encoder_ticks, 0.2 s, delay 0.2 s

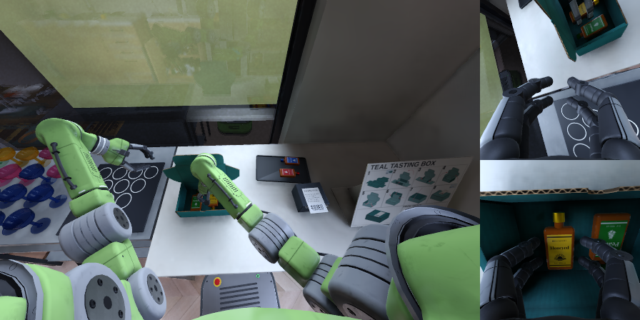R joints -37 -4 63 42 44 -126 -4, 451 79 788, 1 0 -100, 8 100 0, 62, tips 19 -38 146, 18 39 146, -18 39 146, -18 -38 146. L joints 31 7 85 20 91 -143 8, 555 326 971, 22 -48 -85, -81 39 -43, 22, tips 19 19 147, 18 -19 147, -18 -19 147, -18 19 146. Torso joints 652. Base. Head -7 52. Camera 108 -7 1492, 61 -7 -79, -12 -99 0
1630,2006,2766,2527,2553,615,1997,62,19,-38,146,18,39,146,-18,39,146,-18,-38,146,2397,2123,3013,2270,3078,417,2140,22,19,19,147,18,-19,147,-18,-19,147,-18,19,146,652,0,0,2048,1970,2636

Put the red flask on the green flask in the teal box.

1662,1891,2965,2525,2653,468,2123,61,19,-39,146,18,39,146,-18,38,146,-18,-38,146,2397,2121,3015,2271,3078,417,2141,22,19,18,147,18,-19,146,-18,-18,147,-18,19,146,652,0,0,2048,1972,2636
